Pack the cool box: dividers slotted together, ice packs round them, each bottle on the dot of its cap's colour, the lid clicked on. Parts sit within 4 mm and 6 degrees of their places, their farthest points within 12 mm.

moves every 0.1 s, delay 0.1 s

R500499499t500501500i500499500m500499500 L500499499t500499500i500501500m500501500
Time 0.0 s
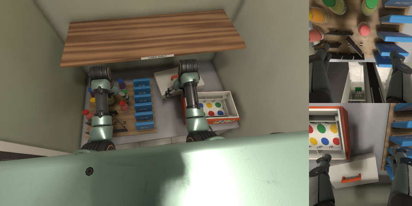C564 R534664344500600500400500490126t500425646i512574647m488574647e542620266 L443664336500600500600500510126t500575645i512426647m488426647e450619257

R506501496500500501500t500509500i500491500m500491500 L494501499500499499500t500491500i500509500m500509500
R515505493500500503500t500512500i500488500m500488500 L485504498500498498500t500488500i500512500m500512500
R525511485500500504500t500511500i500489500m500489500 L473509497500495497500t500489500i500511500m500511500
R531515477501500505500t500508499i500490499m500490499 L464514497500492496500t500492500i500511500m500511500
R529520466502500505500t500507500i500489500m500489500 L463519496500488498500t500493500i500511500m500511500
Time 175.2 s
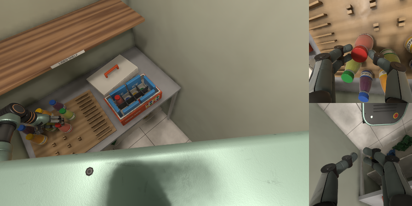C564 R555704271498599515401500490012t500485646i512514647m488514647e563608194 L355687306519598508410520462029t500523644i512477646m488476646e383601239

Lt500492498i500505499m500506499
Lt500478491i500515494m500516494
Lt500474488i500518493m500519493
L502494499t500478490i500516494m500517494
L505488499501499501500t500477490i500517494m500518494
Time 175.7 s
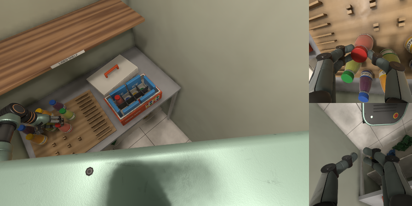C564 R555704271498599515401500490012t500485646i512514647m488514647e563608194 L355687306519598508410520462026t500522644i512479646m488477646e383601238

L513482500501498502500t500476489i500518493m500520493
L524480502501496502500
L534477511500494502500t500474489i500520493m500521493
L537476520500493502500t500471486i500522491m500523491
L539474529499492501500t500468484i500524490m500526490
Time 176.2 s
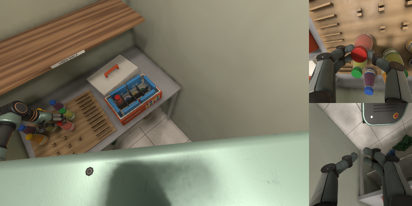C564 R555704271498599515401500490012t500485646i512514647m488514647e563608194 L365679310515598510412518456026t500521644i512479646m488478646e383601232

L538475533499492500500
L537476534499491500500
L536477534499491500500
L535475535500490500500
L534475536500490499500
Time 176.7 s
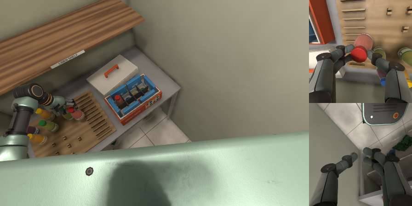C564 R555704271498599515401500490012t500485646i512514647m488514647e563608194 L384667326513599510420516443025t500521644i512479646m488478646e393609244

L533477537500490499500
L532479538500490499500
L531481537500490499500
L529483533500491500500
L524487525501493500500
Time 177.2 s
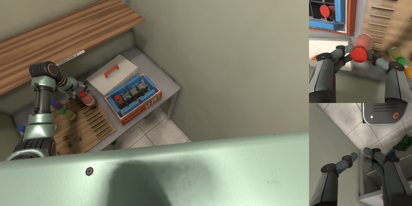C564 R555704271498599515401500490012t500485646i512514647m488514647e563608193 L400657345512599512432517429025t500521644i512479646m488478646e408611263

L518489518501494500500
L509494508
hold
hold
L500498499
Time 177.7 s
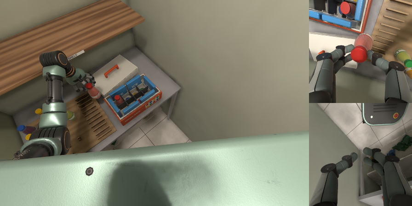C564 R555704271498599515401500490012t500485646i512514647m488514647e563608193 L406654352511598513437517425025t500521644i512479646m488478646e412611267

B500500499
B497500492
B493499478
B488498461
B483497446
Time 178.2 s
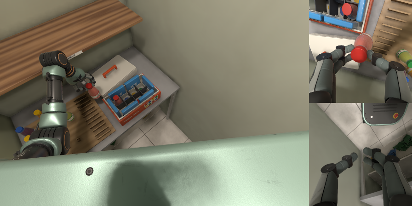C564 R555704271498599514401500490012t500485646i512514647m488514647e563607191 L406654352512598513437518425025t500521644i512479646m488478646e414611267

B479497434
B477498429
B476498425
B478498428
B480498433
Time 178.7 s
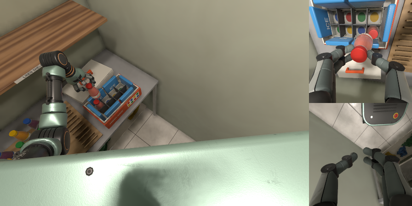C564 R555704271498599515401500490012t500485646i512514647m488514647e562607191 L406654352511598513437517425025t500521644i512479646m488478646e413611269

B483498443
B486498456
B491499472
B496499488
hold
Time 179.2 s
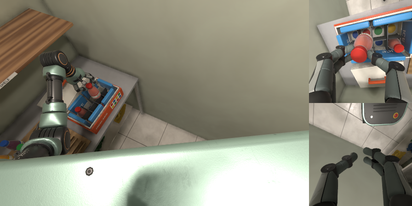C564 R554705271498599515401500490012t500485646i512514647m488514647e562608194 L405654353511598513437517425025t500521644i512479646m488478646e412611268

hold
hold
hold
hold
hold
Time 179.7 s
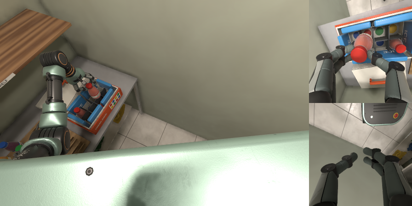C564 R555704271498599515401500490012t500485646i512514647m488514647e563607193 L406654352511598513437518425025t500521644i512479646m488478646e412611267

hold
hold
hold
L501500499
L502508498
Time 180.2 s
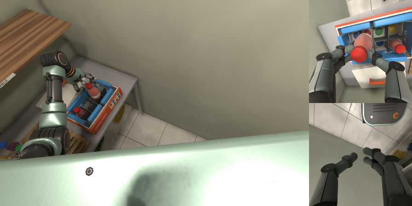C564 R555704271498599515401500490012t500485646i512514647m488514647e563608193 L406654352511598513437518425025t500521644i512479646m488478646e412611267

L502519498500500499500
L502534498
L501544499
L501550498
L500549499
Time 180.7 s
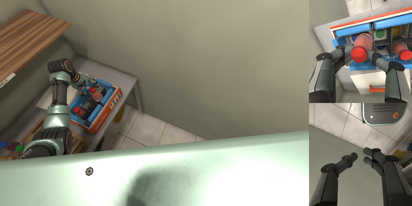C564 R555704271498599515401500490012t500485646i512514647m488514647e563608194 L406670352513598513437518425025t500521644i512479646m488478646e415612267

L501539499
L501525499
L500514499
L500507499
L500502499
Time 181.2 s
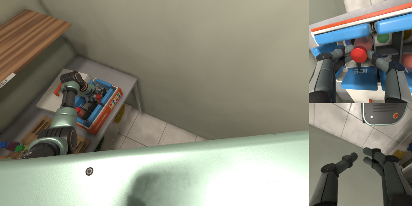C564 R555704271498599515401500490012t500485646i512514647m488514647e563608193 L406686352512598513437518425025t500521644i512479646m488478646e417612269

hold
Lt500469485m500527489
hold
Lt500476489i500519493m500521492
Lt500492497i500507498m500507498
Lt500501500i500499500m500499500
L500499499t500502500i500498500m500498500
